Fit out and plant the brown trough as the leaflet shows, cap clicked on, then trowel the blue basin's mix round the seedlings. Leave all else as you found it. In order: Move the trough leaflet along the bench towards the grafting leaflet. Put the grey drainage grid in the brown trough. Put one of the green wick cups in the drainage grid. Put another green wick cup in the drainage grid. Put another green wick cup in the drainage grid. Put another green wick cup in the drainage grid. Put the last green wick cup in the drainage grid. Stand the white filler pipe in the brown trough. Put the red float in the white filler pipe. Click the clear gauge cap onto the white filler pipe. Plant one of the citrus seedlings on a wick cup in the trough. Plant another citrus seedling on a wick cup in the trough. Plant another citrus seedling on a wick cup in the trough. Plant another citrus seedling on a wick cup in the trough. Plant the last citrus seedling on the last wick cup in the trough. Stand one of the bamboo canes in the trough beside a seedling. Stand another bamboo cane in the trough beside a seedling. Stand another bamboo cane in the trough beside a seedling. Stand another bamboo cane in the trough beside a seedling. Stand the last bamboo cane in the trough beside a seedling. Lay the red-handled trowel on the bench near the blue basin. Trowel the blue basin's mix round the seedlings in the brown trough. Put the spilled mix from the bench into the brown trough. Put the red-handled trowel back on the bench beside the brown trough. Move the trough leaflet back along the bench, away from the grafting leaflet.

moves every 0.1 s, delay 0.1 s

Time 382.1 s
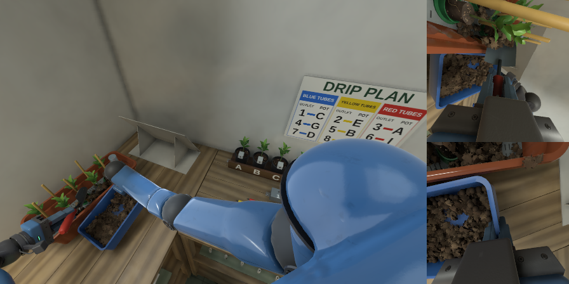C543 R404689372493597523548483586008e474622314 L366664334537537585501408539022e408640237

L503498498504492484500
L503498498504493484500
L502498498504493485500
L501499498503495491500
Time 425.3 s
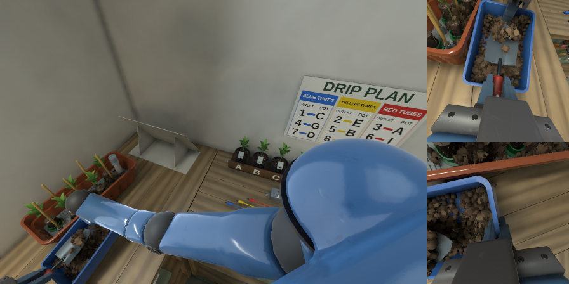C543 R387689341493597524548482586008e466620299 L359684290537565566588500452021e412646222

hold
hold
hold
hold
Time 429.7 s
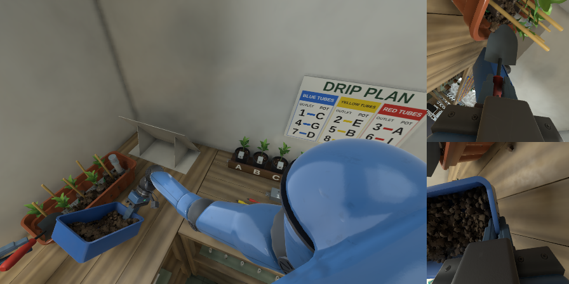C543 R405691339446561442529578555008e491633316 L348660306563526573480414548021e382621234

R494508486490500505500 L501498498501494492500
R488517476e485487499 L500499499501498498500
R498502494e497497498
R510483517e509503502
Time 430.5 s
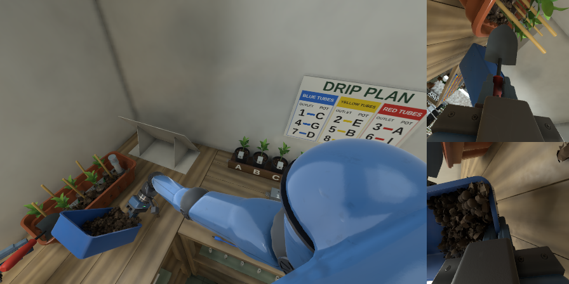C543 R402695333443551436525585546008e485626321 L349659306560519578468416545021e385625231

R511483518505500497500e514512493
R505495504511500494500
R500501496514500493500
R499502495514500493500
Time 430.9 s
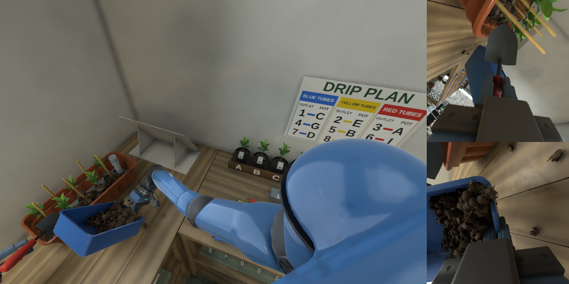C543 R406691339447563444531576557008e490631318 L349660305560519578468416545021e385625231

R498502496513500493500
R498502496513500492500
R498502497514500492500
R498502498514500493500
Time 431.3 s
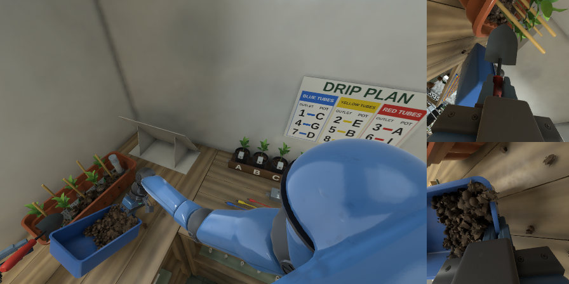C543 R405693338457581460540557572008e491636310 L349660305560519578468416544021e385625232

R496502499513500493500
R492502500513500493500
R487502502514500493500
R485502503514500493500
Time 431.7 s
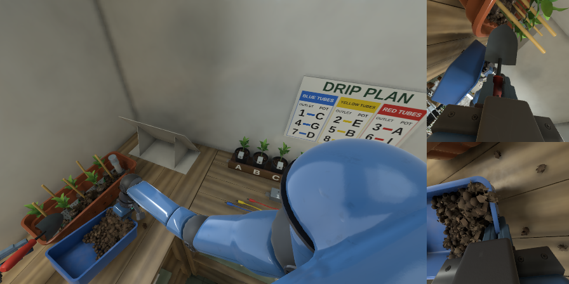C543 R402695338468593480546533582008e488637305 L349660305560519578468416544021e385625232

R484499503513500493500
R484495504513500493500
R484490504513500493500
R483486504514500493500
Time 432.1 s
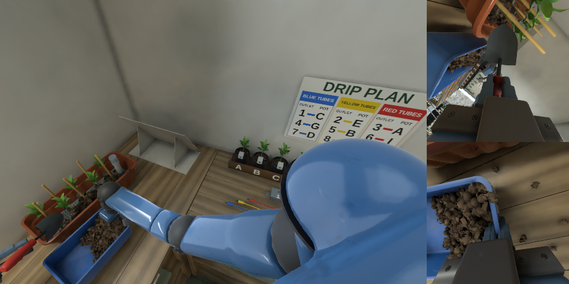C543 R395696340480598502549508587008e479631302 L349660305560519578468416544021e385625232

R483483504514500493500
R484483504512500493500
R490488502507500496500
hold
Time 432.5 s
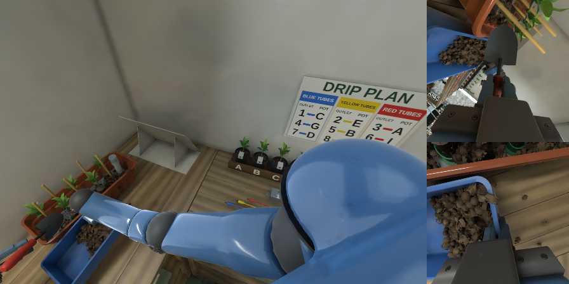C543 R387690342492597523548484586008e467621300 L349660306560519578468416544021e385625232

hold
hold
R501497499
hold
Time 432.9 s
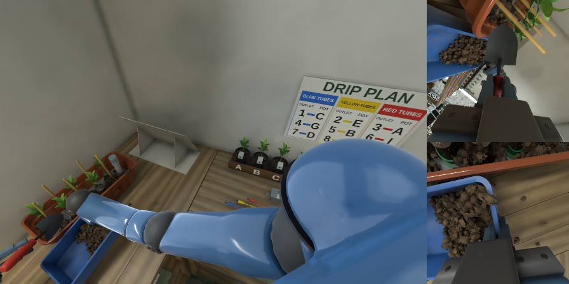C543 R387689342492597524548483586008e466620299 L349660305560519578468416544021e385625232

hold
hold
hold
hold
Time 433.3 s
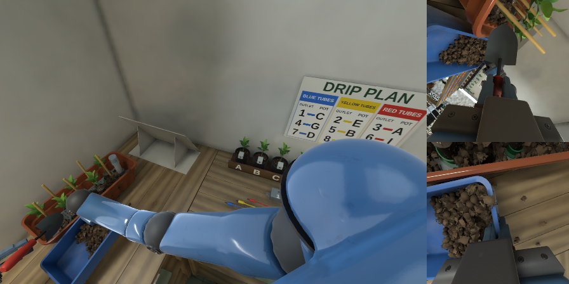C543 R387689342492597524548483586008e466620300 L349660305560519578468416544021e385625232

hold
hold
hold
hold
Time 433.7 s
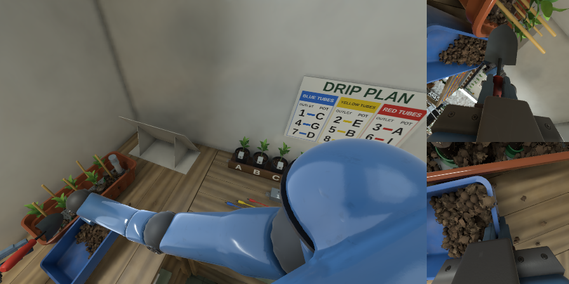C543 R387689342492597524548483586008e466620300 L349660305560519578468416544021e385625232

hold
hold
hold
hold
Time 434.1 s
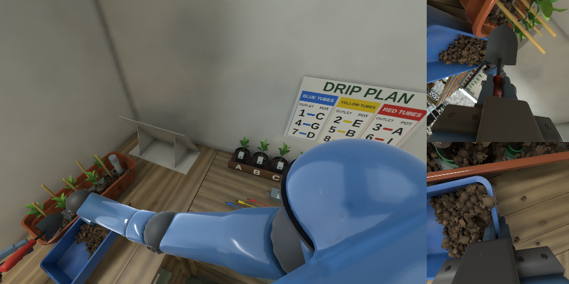C543 R387689342492597524548483586008e466620300 L349660305560519578468416544021e385625232

hold
hold
hold
hold
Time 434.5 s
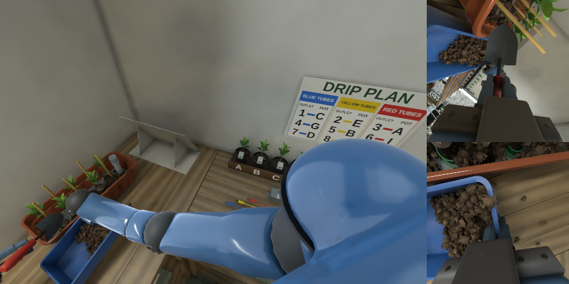C543 R387689342492597524548483586008e466620300 L349660305560519578468416544021e385625232

hold
hold
hold
hold
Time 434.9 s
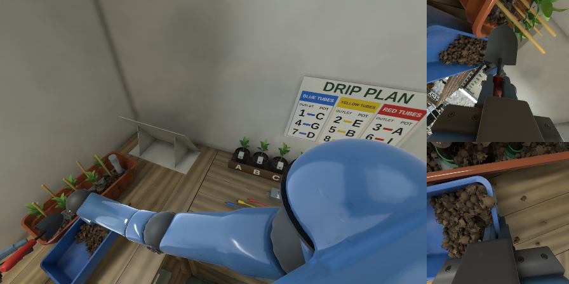C543 R387689342492597524548483586008e466620300 L349660305560519578468416544021e385625232

hold
hold
hold
hold
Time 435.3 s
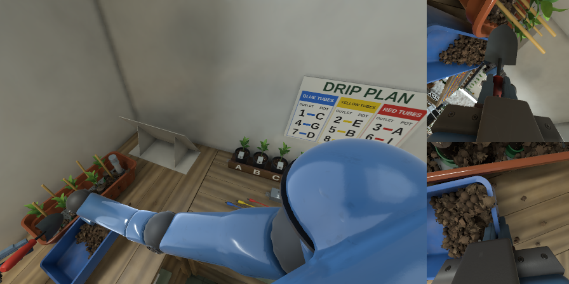C543 R387689342492597524548483586008e466620300 L349660305560519578468416544021e385625232

hold
hold
hold
hold
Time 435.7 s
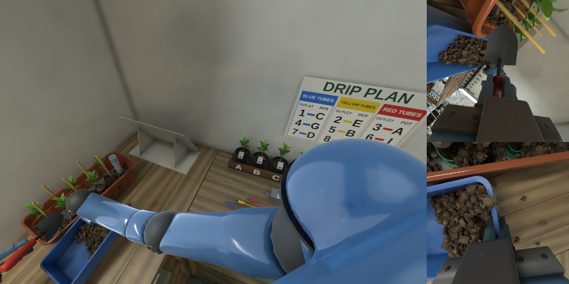C543 R387689342492597524548483586008e466620300 L349660305560519578468416544021e385625232

hold
hold
hold
hold
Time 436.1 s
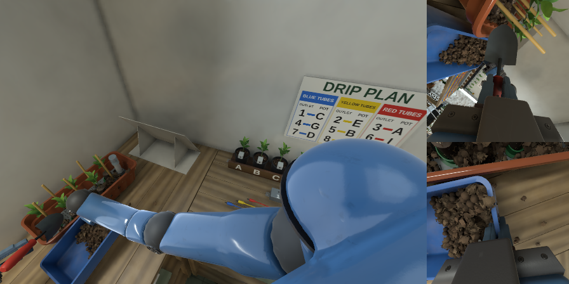C543 R387689342492597524548483586008e466620300 L349660305560519578468416544021e385625232

hold
hold
hold
hold
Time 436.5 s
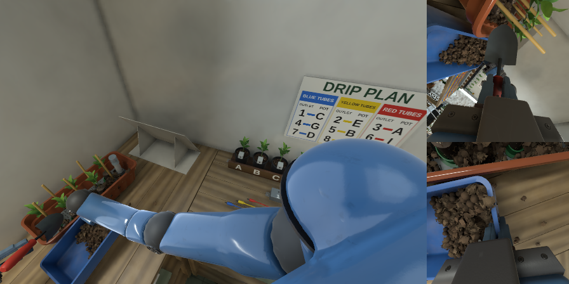C543 R387689342492597524548483586008e466620300 L349660305560519578468416544021e385625232

hold
hold
hold
hold
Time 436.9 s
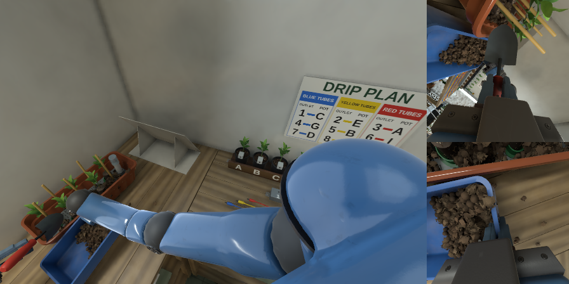C543 R387689342492597524548483586008e466620300 L349660305560519578468416544021e385625232

hold
hold
hold
hold
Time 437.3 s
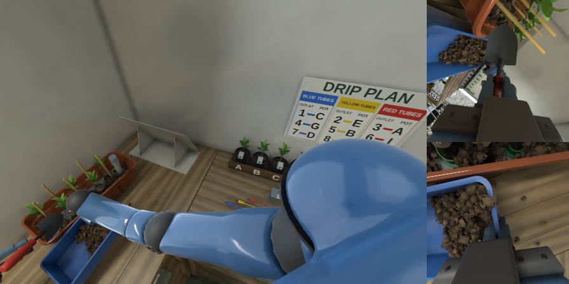C543 R387689342492597524548483586008e466620300 L349660305560519578468416544021e385625232

hold
hold
hold
hold
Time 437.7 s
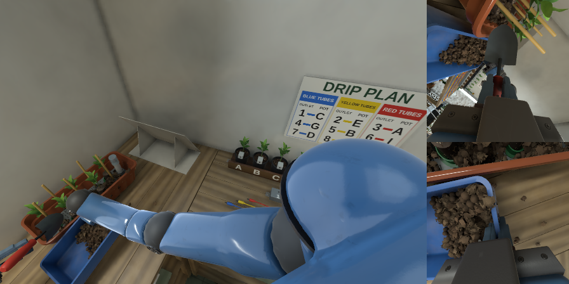C543 R387689342492597524548483586008e466620300 L349660305560519578468416544021e385625232

hold
hold
hold
hold
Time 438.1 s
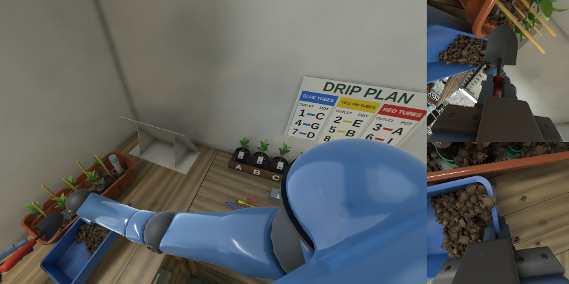C543 R387689342492597524548483586008e466620300 L349660305560519578468416544021e385625232

hold
hold
hold
hold
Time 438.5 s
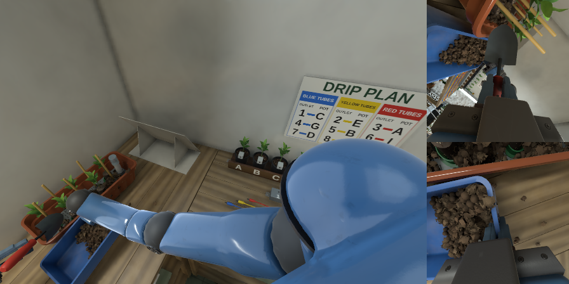C543 R387689342492597524548483586008e466620300 L349660305560519578468416544021e385625232

hold
hold
hold
hold
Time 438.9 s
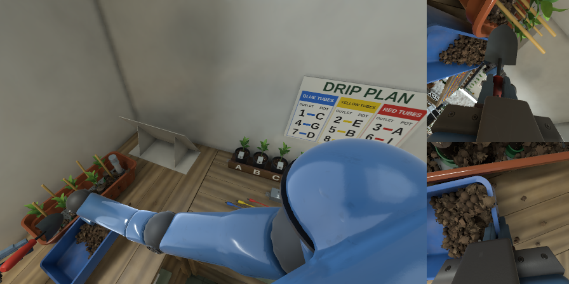C543 R387689342492597524548483586008e466620300 L349660305560519578468416544021e385625232

hold
hold
hold
hold
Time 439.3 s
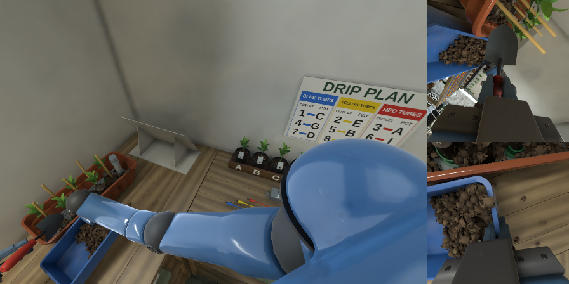C543 R387689342492597524548483586008e466620300 L349660305560519578468416544021e385625232

hold
hold
hold
hold
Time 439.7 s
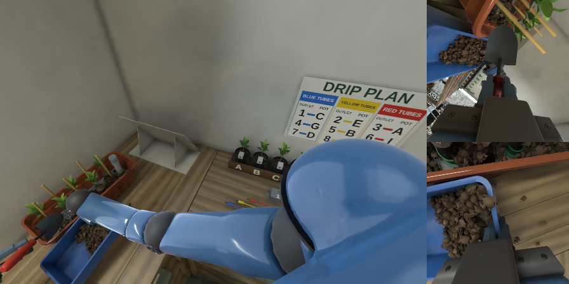C543 R387689342492597524548483586008e466620300 L349660305560519578468416544021e385625232

hold
hold
hold
hold
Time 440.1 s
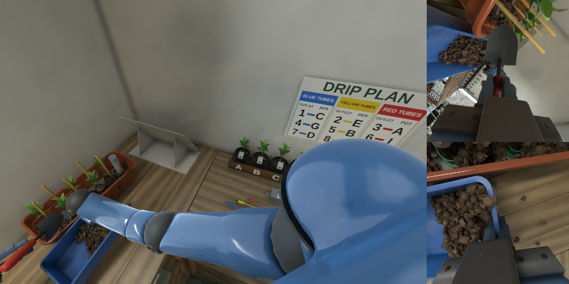C543 R387689342492597524548483586008e466620300 L349660305560519578468416544021e385625232

hold
hold
hold
hold
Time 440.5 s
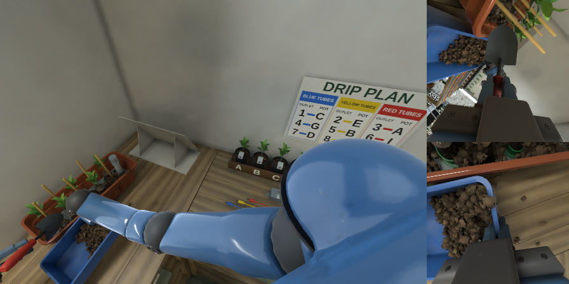C543 R387689342492597524548483586008e466620300 L349660305560519578468416544021e385625232

hold
hold
hold
hold
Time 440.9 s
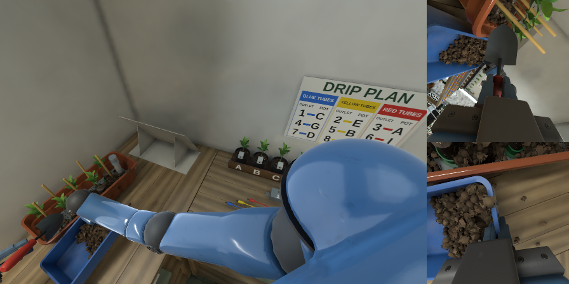C543 R387689342492597524548483586008e466620300 L349660305560519578468416544021e385625232

hold
L501498498500500501500
L502495488500500507500
L502493479500500514500
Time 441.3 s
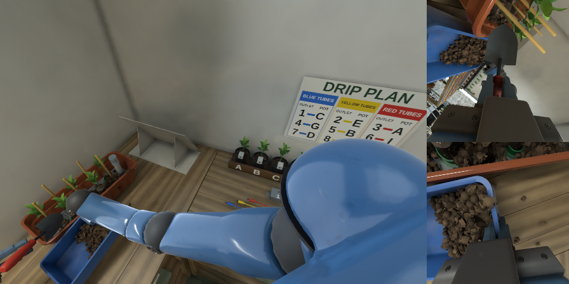C543 R387689342492597524548483586008e466620299 L349660305559520578470416545021e386625231

L502495479499501517500
L501498483499501517500
L500500487499501517500
L500502490498501517500
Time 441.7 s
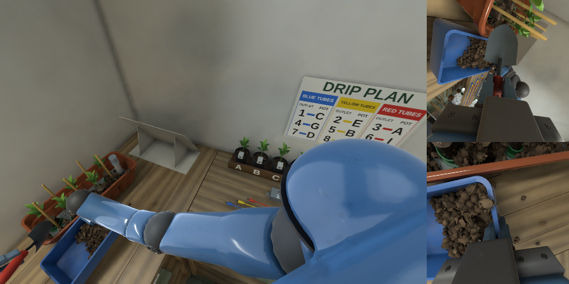C543 R387689342492597524548483586008e466620300 L349658296552536577493412546021e393634226

L499503493497500517500
L499503494497500517500
L499504495497501517500
L499505497497500517500
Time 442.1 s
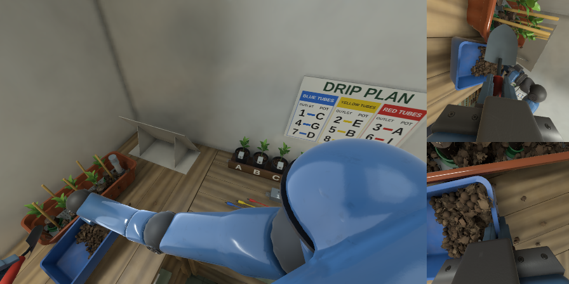C543 R387689342492597524548483586008e466620299 L348660293541552575517415550021e399639224

L498505498496500517500
L496506498496500517500
L495507497496500517500
L495508497496500517500
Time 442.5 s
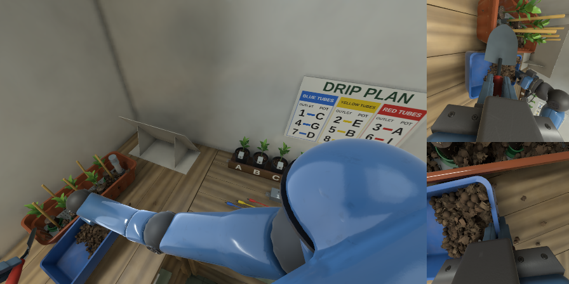C543 R387689342492597524548483586008e466620300 L346663292525566571538426555021e404642223

L494509497495500517500
L493510496495500516500
L492512495495500516500
L491513496495500517500
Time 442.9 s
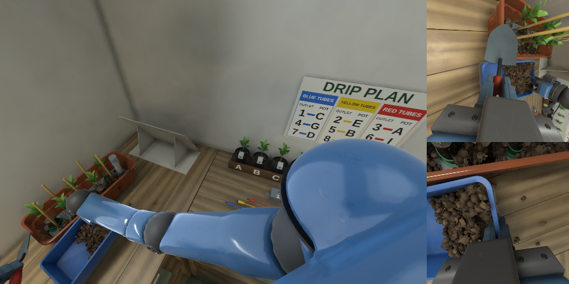C543 R387689342492597524548483586008e466620300 L343668291507575566556442560021e410645223

L491515496494500517500
L491517495494500517500
L491520494494500517500
L491522494493500516500
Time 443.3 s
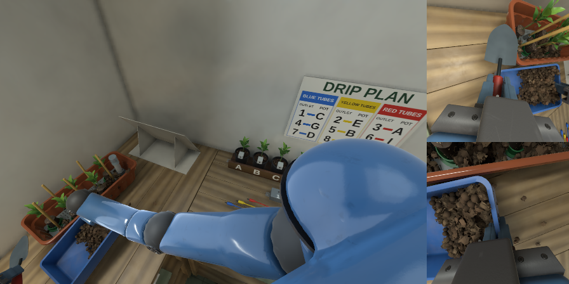C543 R387689342492597524548483586008e466620300 L339676289486580559568464564021e416648222

L490526494493500516500
L491531495493500516500
L493539496494501515500
L494543496494501512500
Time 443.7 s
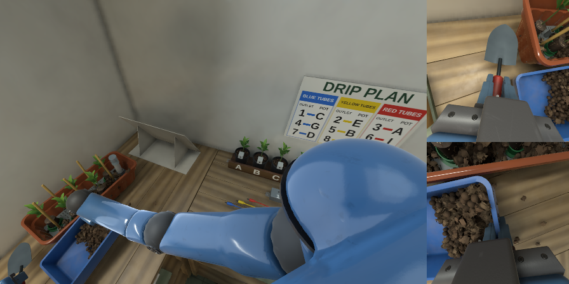C543 R387689342492597524548483586008e466620300 L334689287467580550575489566021e423650220

L497539497496500508500
L499530498
L500522499
L501516500500500500516
